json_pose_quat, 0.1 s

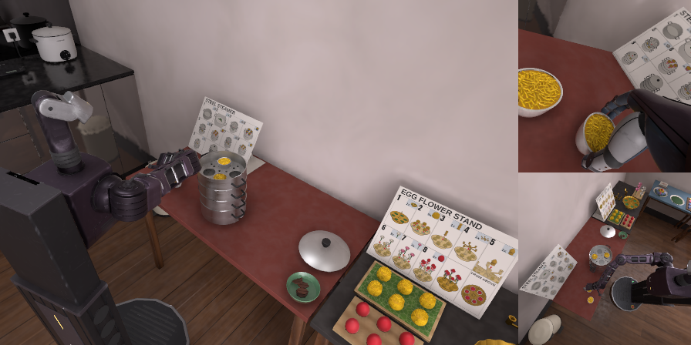R 581 83 38, 0 0 -100, 98 21 0, 60, tips 13 5 105, 20 79 106, 5 77 105, -8 34 55, -18 33 49. Base. Camera -407 -723 1044, 74 28 -61, 39 -92 4
{"arm": {"position": [0.581, 0.083, 0.038], "rotation": [0.003, 0.629, 0.778, 0.001], "gripper": 0.060, "thumb": [0.013, 0.005, 0.105], "index": [0.020, 0.079, 0.106], "middle": [0.005, 0.077, 0.105], "ring": [-0.008, 0.034, 0.055], "little": [-0.018, 0.033, 0.049]}, "base": [0.000, 0.000, 0.000]}

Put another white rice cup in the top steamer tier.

{"arm": {"gripper": 0.064, "thumb": [0.013, 0.001, 0.105], "index": [0.020, 0.077, 0.106], "middle": [0.005, 0.078, 0.105], "ring": [-0.008, 0.034, 0.056], "little": [-0.018, 0.033, 0.050]}}
